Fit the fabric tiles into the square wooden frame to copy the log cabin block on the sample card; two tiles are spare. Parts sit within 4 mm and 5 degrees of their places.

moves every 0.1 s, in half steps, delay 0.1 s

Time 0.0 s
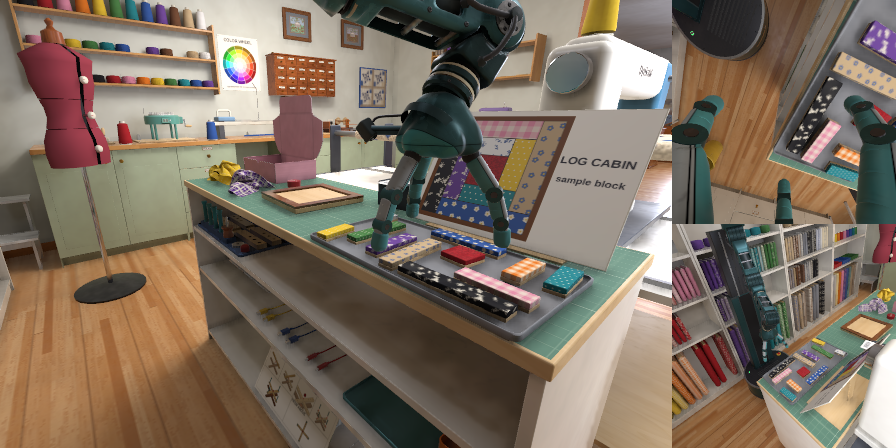C518 R530539350500600500584500554148t500416653i573542653m427542653e485457342

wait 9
R502500498
R507504489501492496500t500506500i495497500m505497500
R513506478503482492500t500512500i490494500m510494500
R515510458503472490500t500511500i490494500m510494500
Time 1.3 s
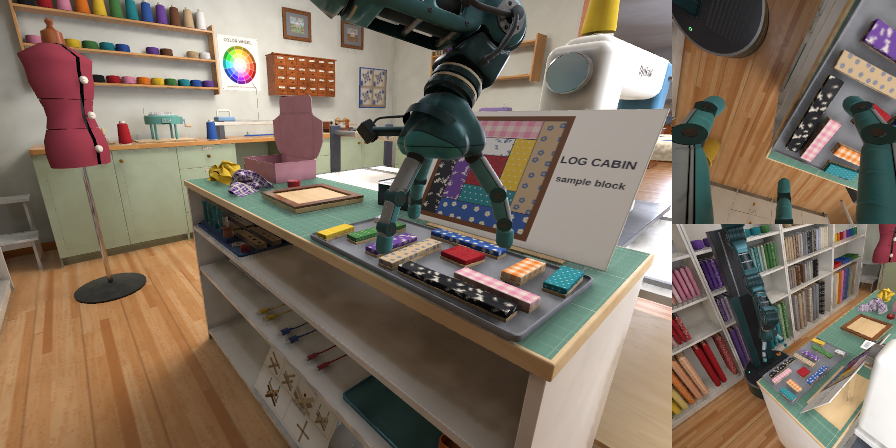C518 R531539349502600501582498558144t500420653i570540653m430540653e485458342

R515510440501462490500t500509500i491495500m509495500
R500510417498454496500t500506500i491495500m509495500
R484508401494448503500t500505500i491495500m509495500
R470508391493446507500t500505500i491495500m509495500
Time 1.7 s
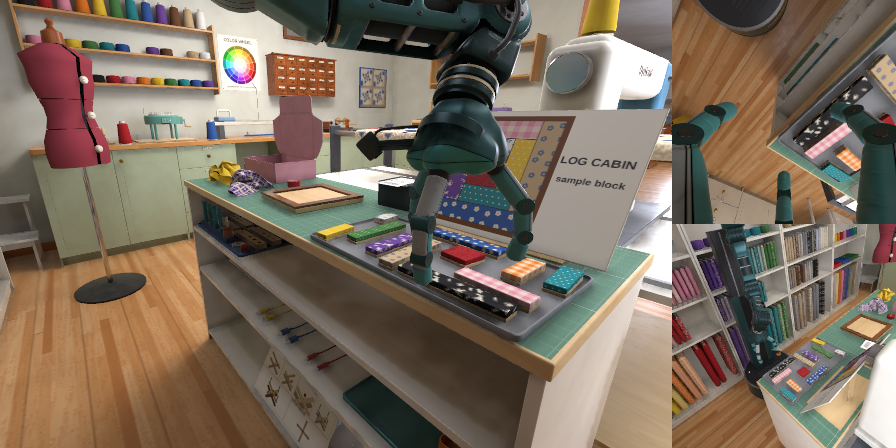C518 R532541335505600502562495578117t500432653i557533653m443533653e478468336

R466508387495446509500t500507500i491495500m509495500
R472510385497442506500t500508500i491495500m509495500
R481512381498438502500t500508500i490494500m510494500
R487514379498434500500t500508500i491495500m509495500
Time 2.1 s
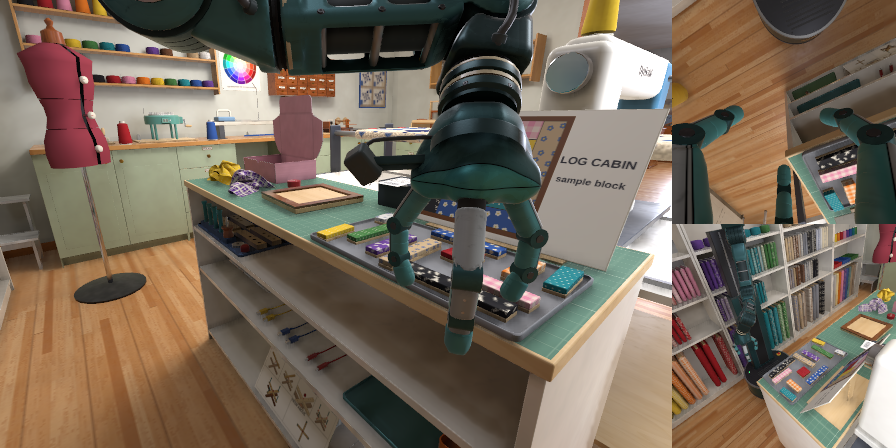C518 R526543311500600501526499597095t500440653i547527653m453527653e466479326

R491514378498434498500t500508500i496498500m504498500
R491514380498434498500t500508500i497498500m503498500
R490512382498436498500t500509500
R491512392500444498500t500507499i488493498m512493498
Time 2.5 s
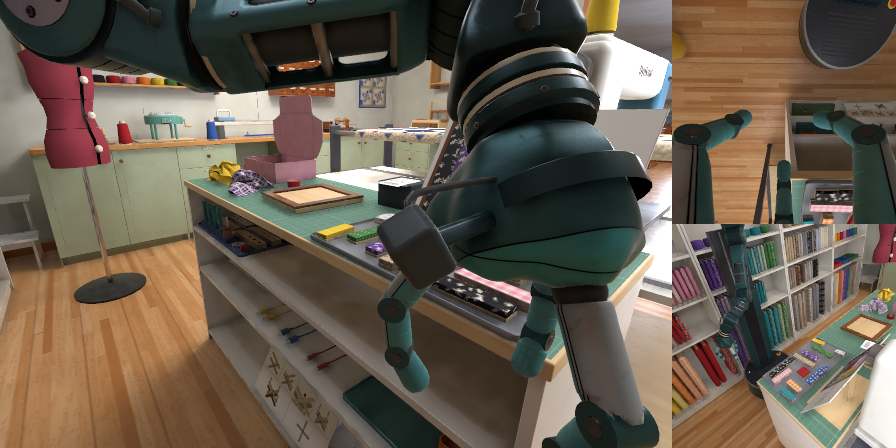C518 R523546286499600500479499598078t500450653i540523653m460523653e456484317

R492510406500456498500t500501500i499499500m501499500
R495508424500474498500t500501500
R497506440
R499506462
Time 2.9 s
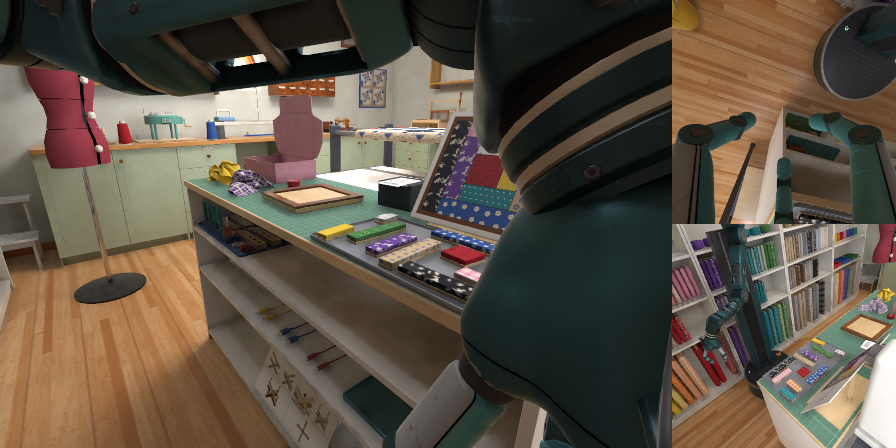C518 R522548268500600501454499589071t500454653i537522653m463522653e453485309

R499504478
hold
hold
hold
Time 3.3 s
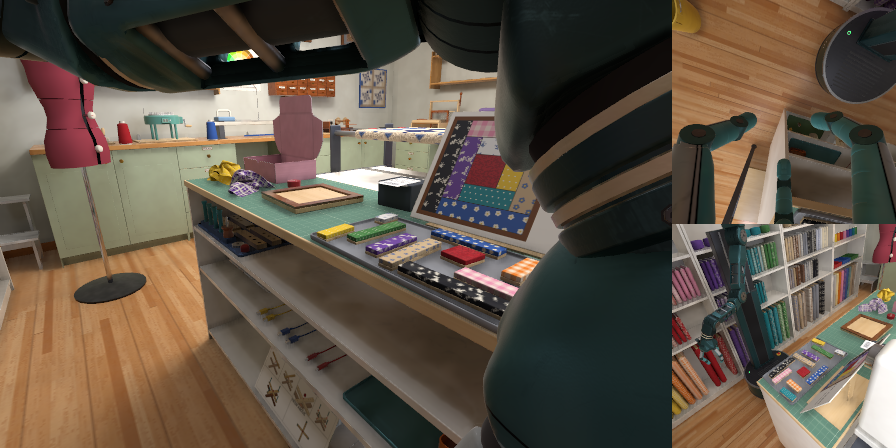C518 R521548263500600501454499589072t500455653i538522653m462522653e454484306

hold
B500500501
B500500508
B500500521
B500500538
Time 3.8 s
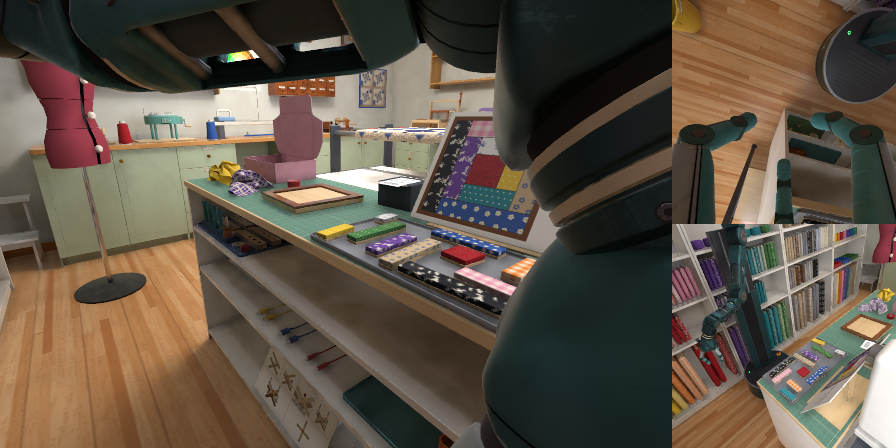C518 R522548264500600500454500589072t500455653i538522653m462522653e454484307

R500498502 B500500552
R500498504498498500500 B500500563
B500500570
B500500575
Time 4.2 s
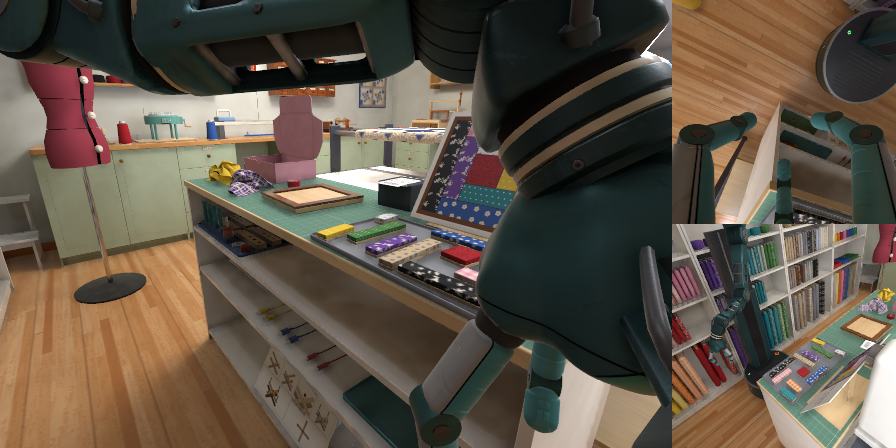C518 R527548281500600500442500581072t500455653i538522653m462522653e454484314

R500500500 B500500575
B500500572
B500500565
B500500555
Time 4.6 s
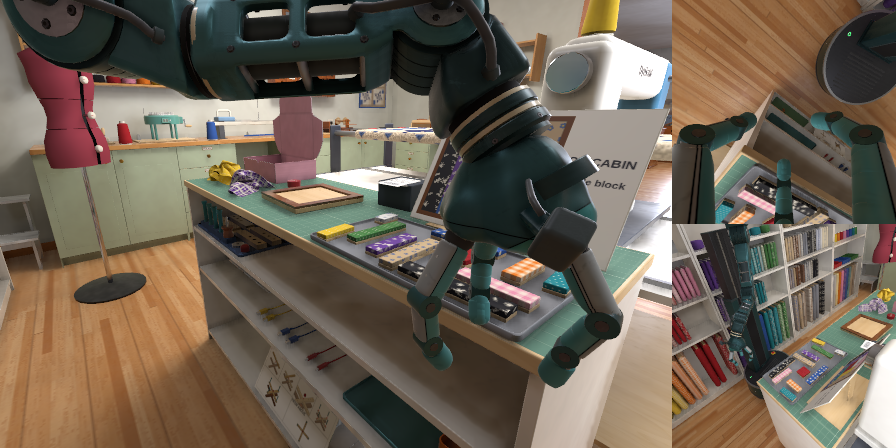C518 R531548309500600500426500567072t500455653i538522653m462522653e452484325

B500500543
R500500498 B500500528
B501500512
R500500496 B507500503
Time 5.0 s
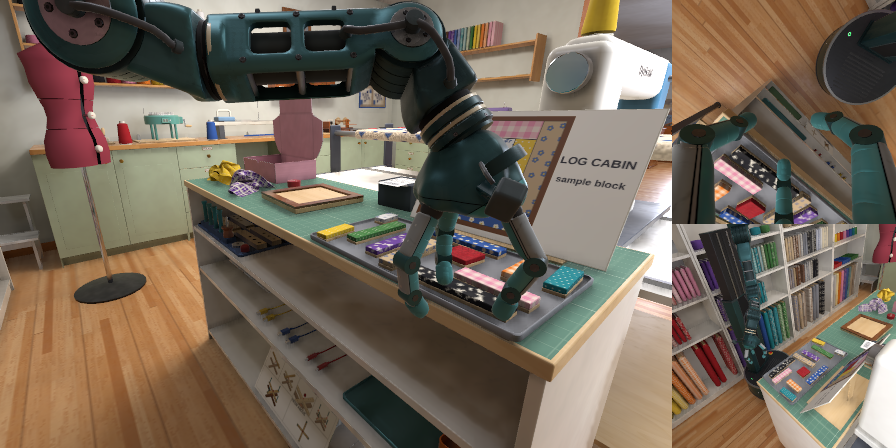C518 R530548325500600499417500556072t500455653i538522653m462522653e450484331

B519500502
B533500506
B545500509
B555501512
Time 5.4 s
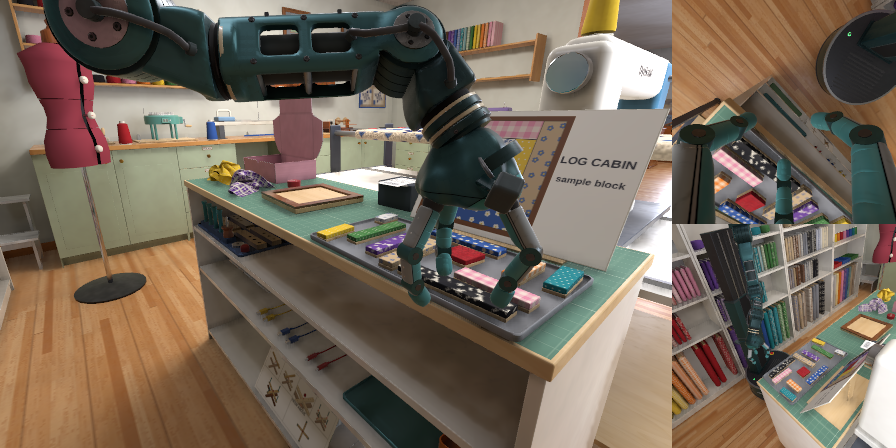C518 R532548332500600500417500556072t500455653i538522653m462522653e453484338

B562501513
B565501513
B565501512
B561501513
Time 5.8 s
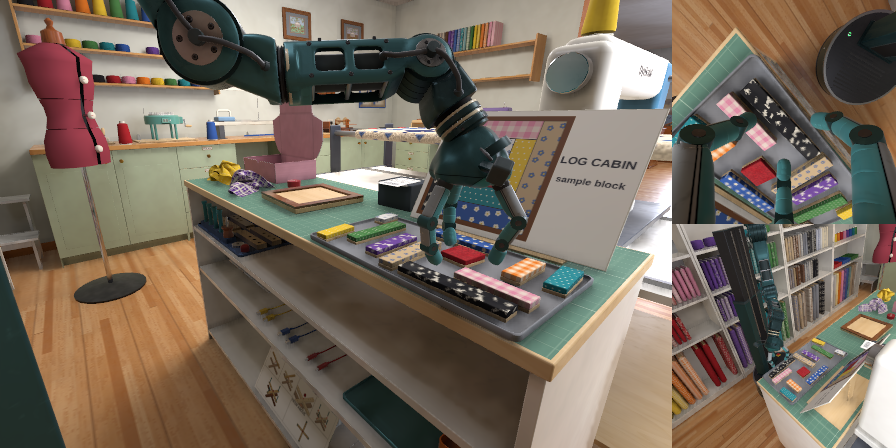C518 R544548359500600500415500552072t500455653i538522653m462522653e463484361

B555501511
B545500508
B534500506
R499498494502502500500 B520500504
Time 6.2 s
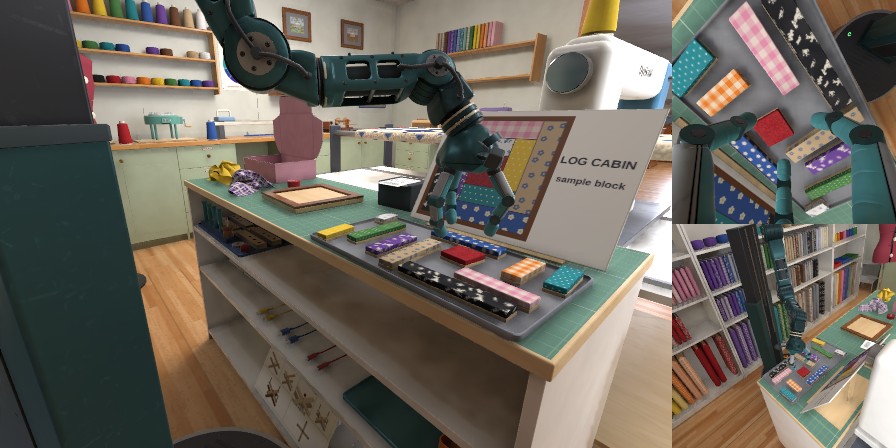C518 R553548385500600499413500550072t500455653i538522653m462522653e472484384

hold
hold
hold
hold
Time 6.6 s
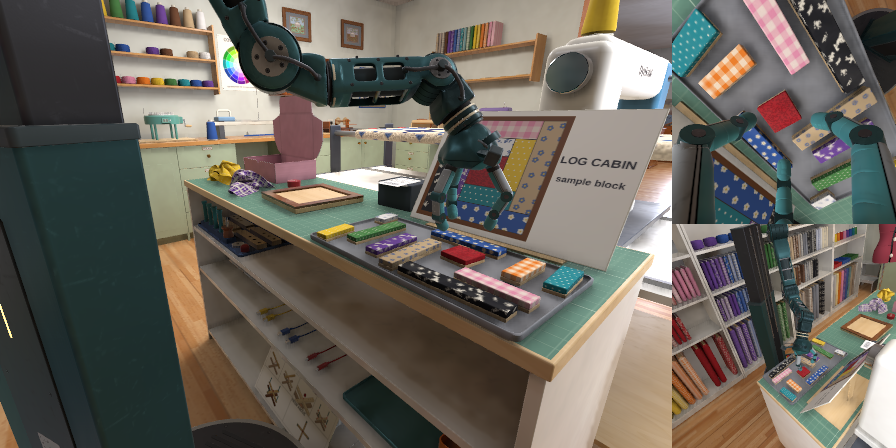C518 R555548390500600500413500550072t500455653i538522653m462522653e475484389

hold
hold
hold
hold
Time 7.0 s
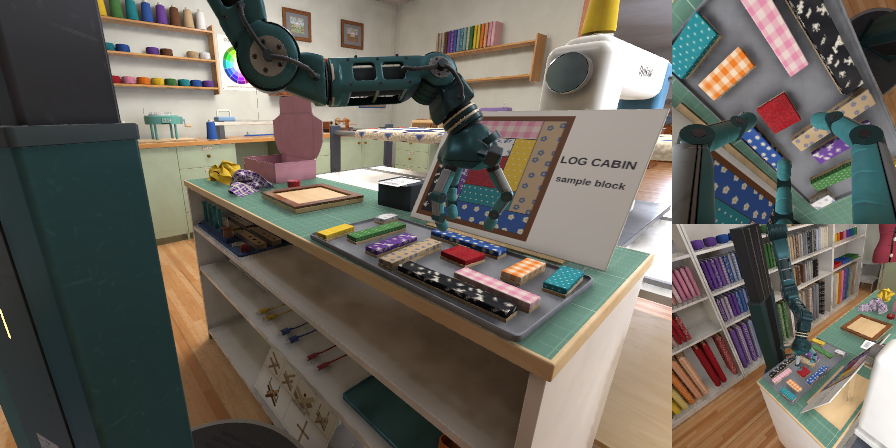C518 R555548390500600500413500550072t500455653i538522653m462522653e474484389

hold
hold
hold
Re500510500
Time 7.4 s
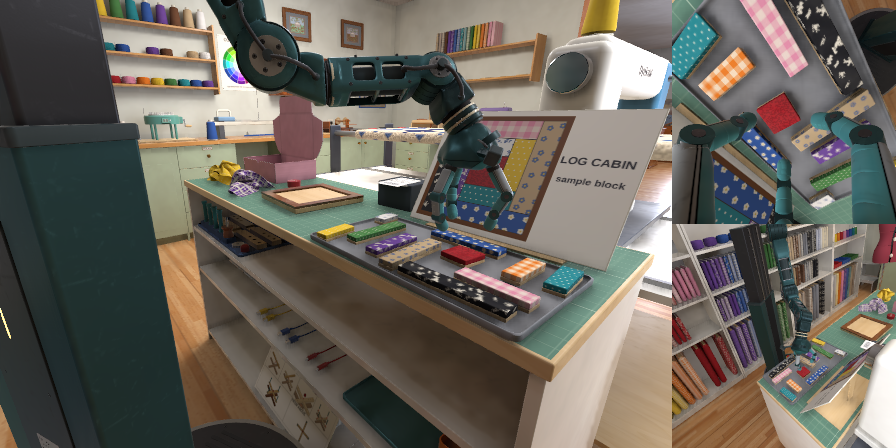C518 R555548389500600500413500550072t500455653i538522653m462522653e474484389

R500498500e498518500
Re498522500
Re500524500
Re500528500
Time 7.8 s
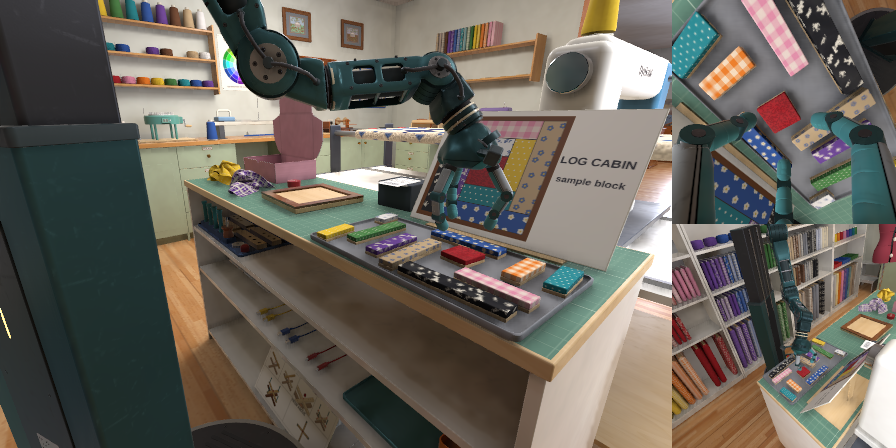C518 R555548389500600500413500550072t500455653i538522653m462522653e474487389

Re500534500
Re502536500
Re504538501
Re506538501
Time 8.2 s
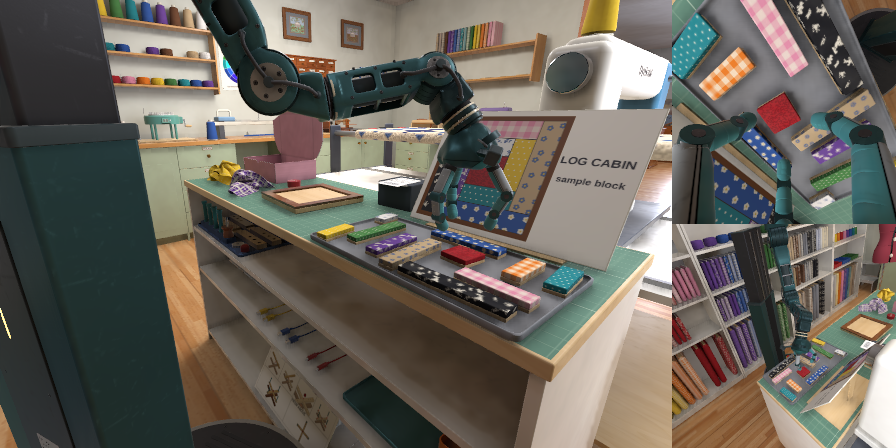C518 R555548389500600500413500550072t500455653i538522653m462522653e474494389

Re506540501
Re508540501
Re508540501
Re510538501
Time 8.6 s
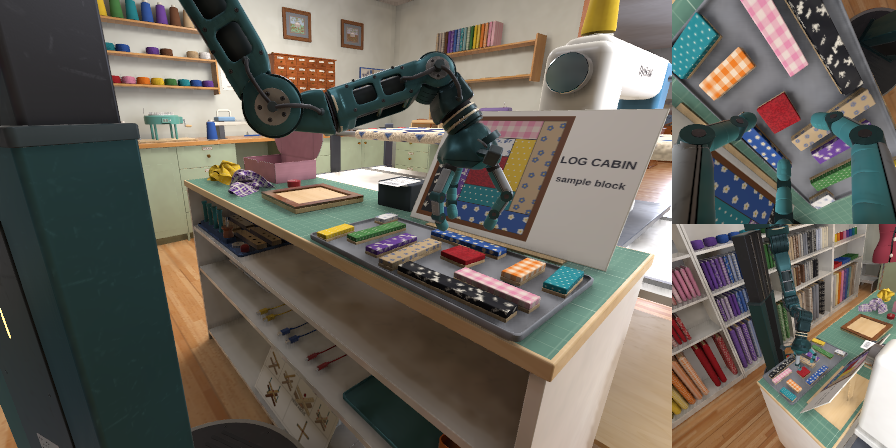C518 R555548389500600500413500550072t500455653i538522653m462522653e475502389

Re510538503
Re512538503
Re514536502
Re514534502
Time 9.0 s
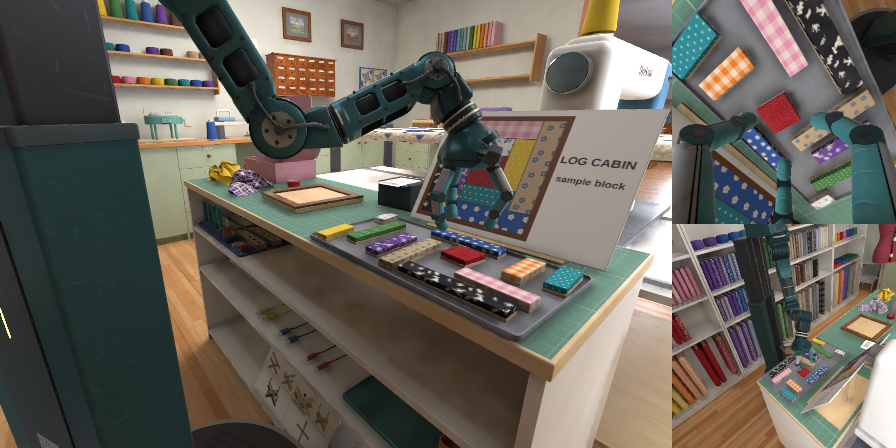C518 R555548389500600500413500550072t500455653i538522653m462522653e477510389

Re514534502
Re512530503
Re512526503
R500500500e510520503
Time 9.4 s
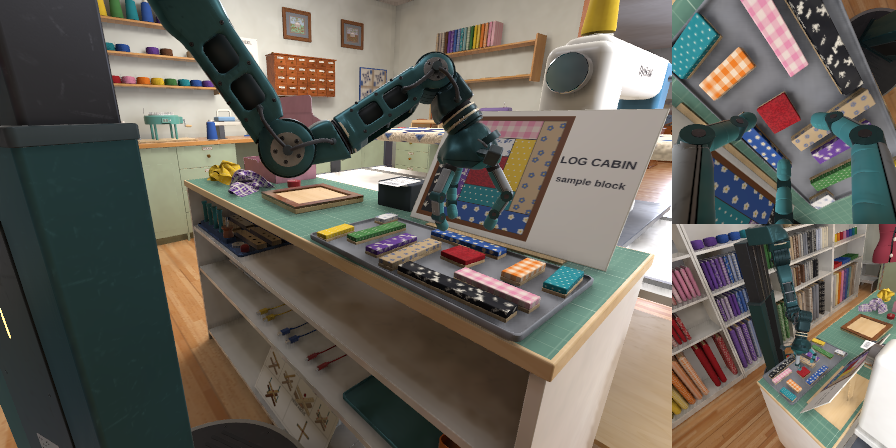C518 R555548389500600500413500550072t500455653i538522653m462522653e480517389

Re508516501
R500502500
Re504508501
hold
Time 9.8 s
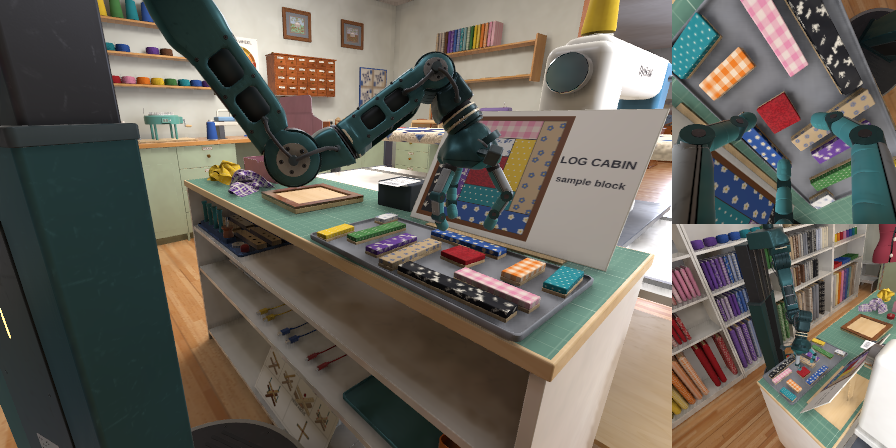C518 R555548389500600500413500550072t500455653i538522653m462522653e481521390

hold
hold
hold
R502510500
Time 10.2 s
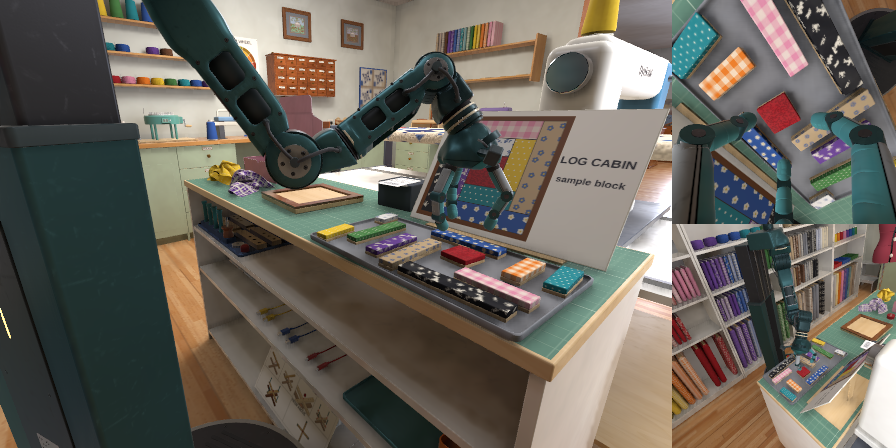C518 R555548389500600500413500550072t500455653i538522653m462522653e482521390

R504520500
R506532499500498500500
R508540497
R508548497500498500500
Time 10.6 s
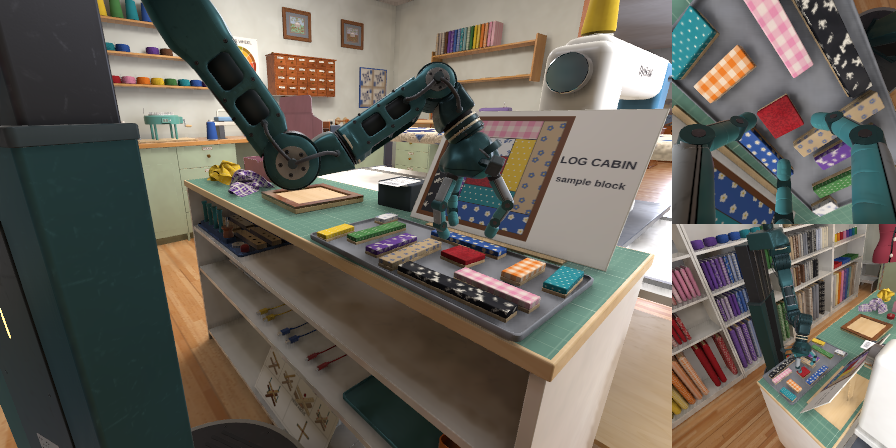C518 R556553389500600500413500549072t500455653i538522653m462522653e481522389

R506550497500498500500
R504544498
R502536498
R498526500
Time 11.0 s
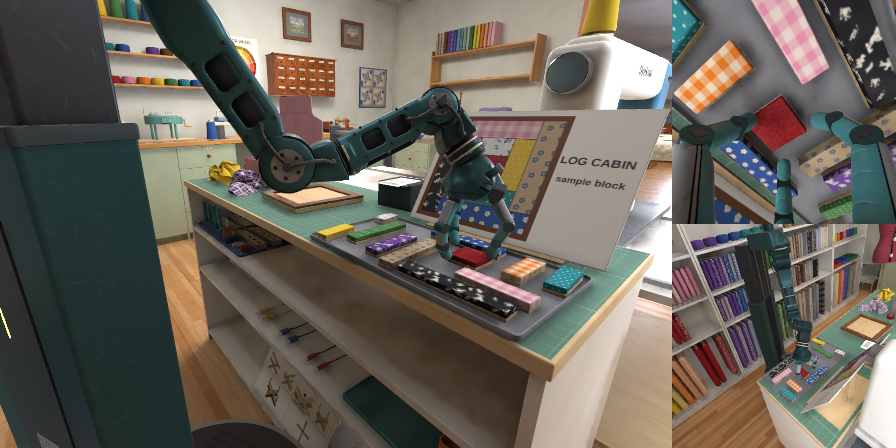C518 R557561389500600500412500548071t500457652i538522653m462522653e479523389

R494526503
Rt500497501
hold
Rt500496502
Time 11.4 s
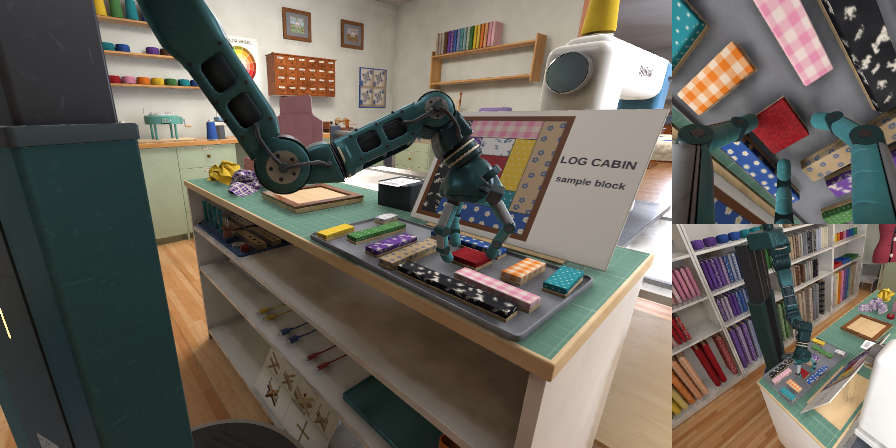C518 R558562388503600499412503548071t500458651i538522653m462522653e478523389

hold
R496518502t500495503
R498500500
R502482500t500495502
R506468497503498510500t500495501
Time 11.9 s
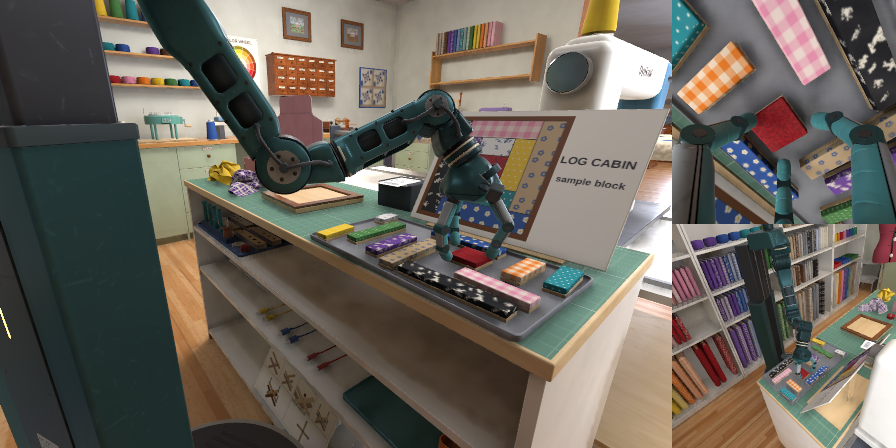C518 R557561389502600499412502548073t500455653i538522653m462522653e478523389

R506462497503498510500t500499500
R500476496t500502499
R498494496t500503499
R498502498500500502500
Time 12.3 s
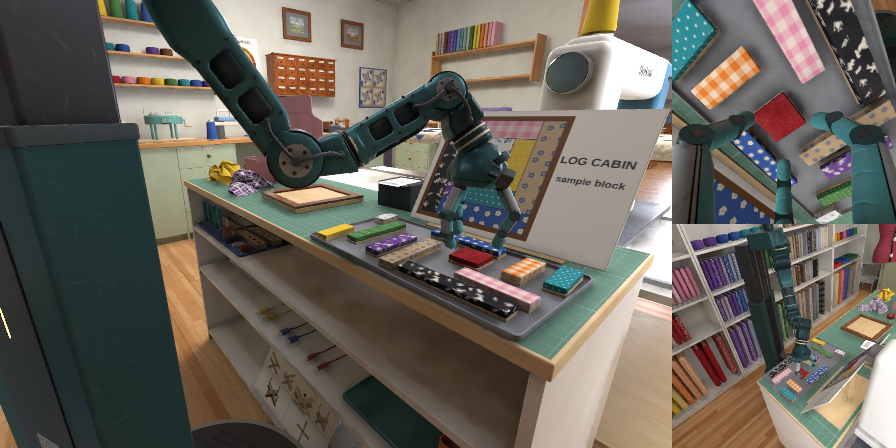C518 R558556388497600501412497547073t500453653i538522653m462522653e483521389

hold
hold
hold
hold
hold
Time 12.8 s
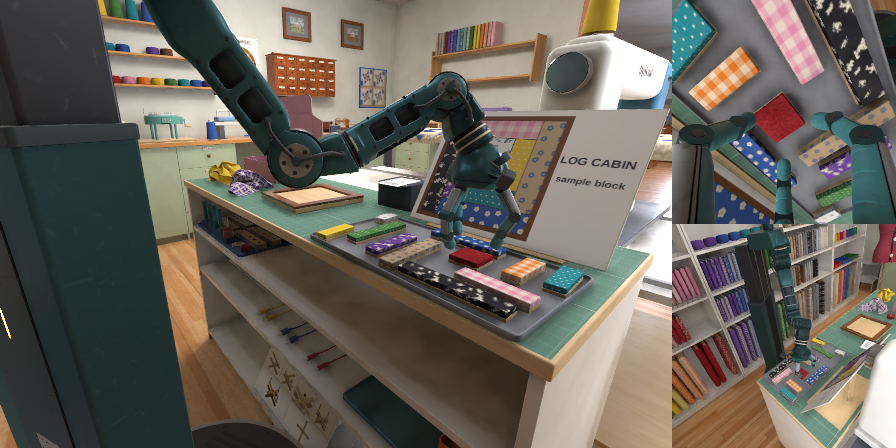C518 R558556388497600501412497547073t500455653i538522653m462522653e483521389

hold
R502502498500498500500
R503504496500492498500
R505508491500488496500
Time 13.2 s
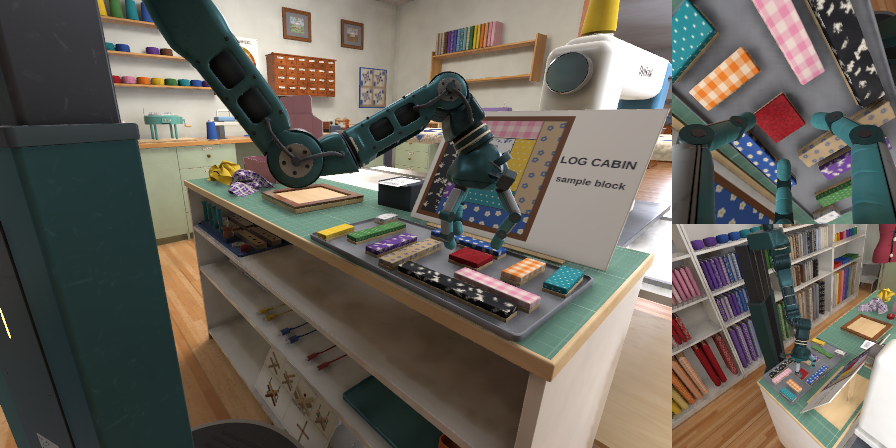C518 R558556388497600501412497546073t500455653i538522653m462522653e483521388

R505512491499484494500
R505520493500486496500
R503528494500490498500
R501532496
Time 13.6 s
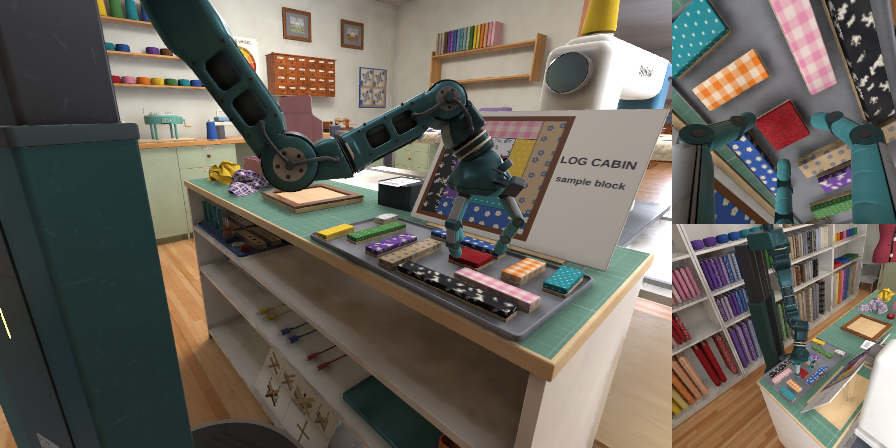C518 R559559386499600500407499537073t500455653i538522653m462522653e481522387

R500528500
R500518502
R500510500
R500504500
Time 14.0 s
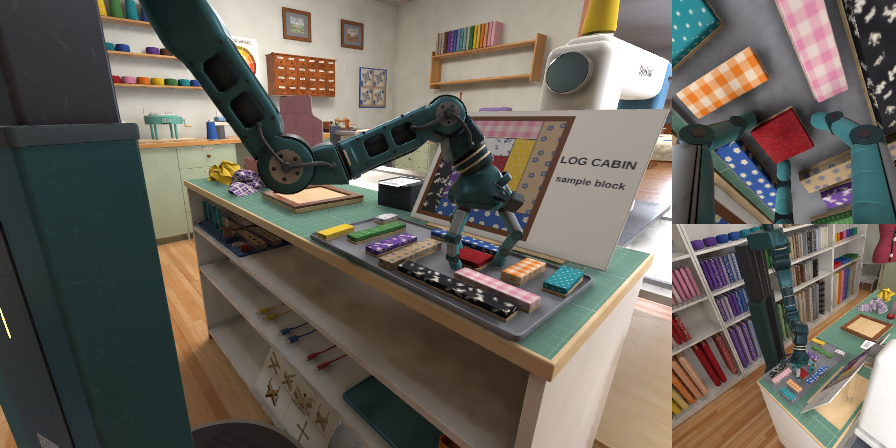C518 R559564386499600500407499536073t500455653i539522653m462522653e480523387

hold
hold
Rt500506493i495497492m505497492
R500504500t500510489i490494485m510494485
Rt500512485i490494485m510494485
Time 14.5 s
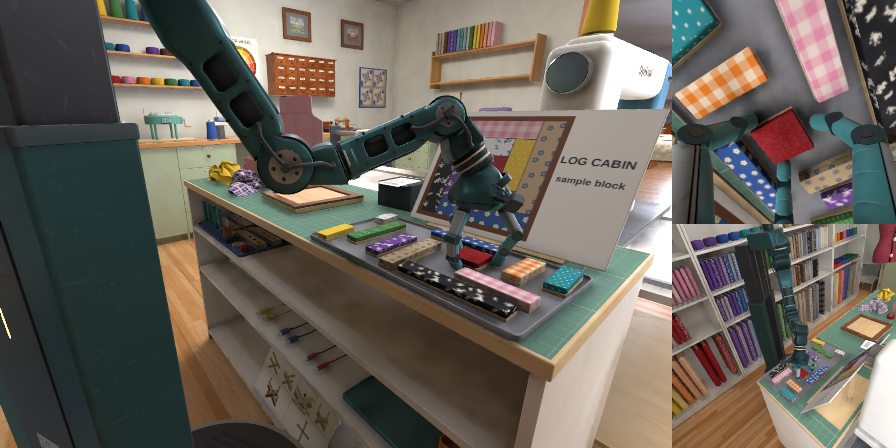C518 R559565386499600500407499536065t500459649i535520649m465520649e480523387

Rt500509495i501500503m500500503
Rt500505504i500500508m503498507
Rt500503507i496498506m508495505
Ri494496501m513493499
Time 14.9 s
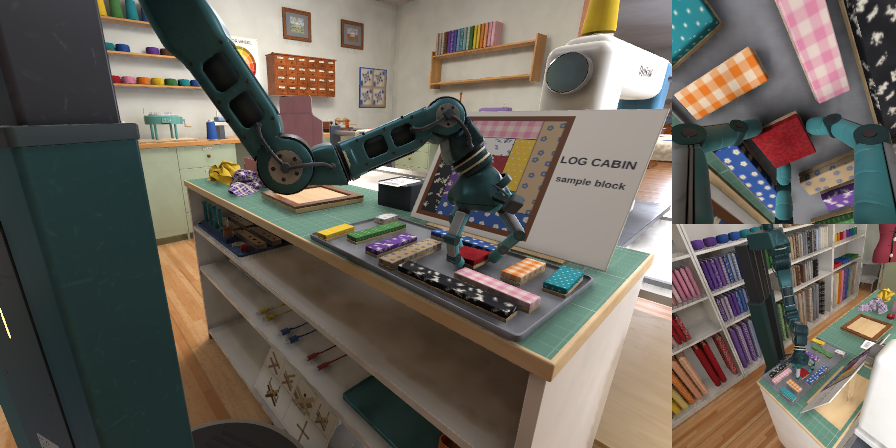C518 R559565386500600500407500536060t500463646i532518647m464521648e479523387

Rt500505498i493496496m513493494
Rt500508496i495497496m510495495
Rt500509495
R500490500i499499498
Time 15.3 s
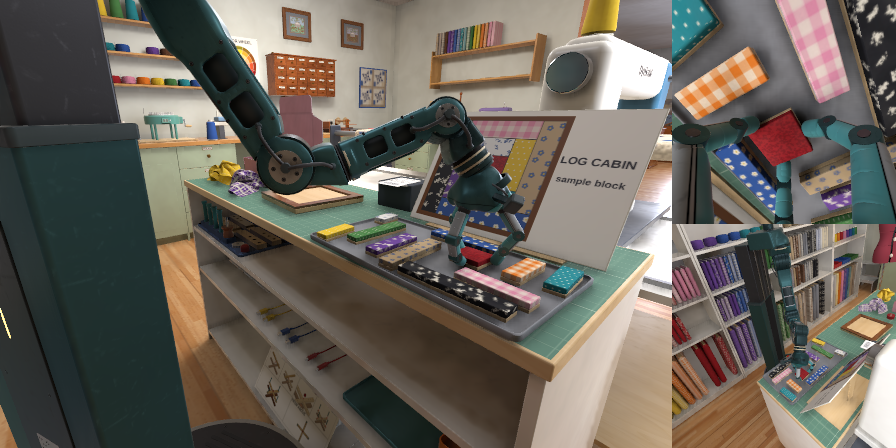C518 R559565386500600500407500536056t500460647i527516645m467519647e479523387

R498472500
R491454511
R480448531
R465454557
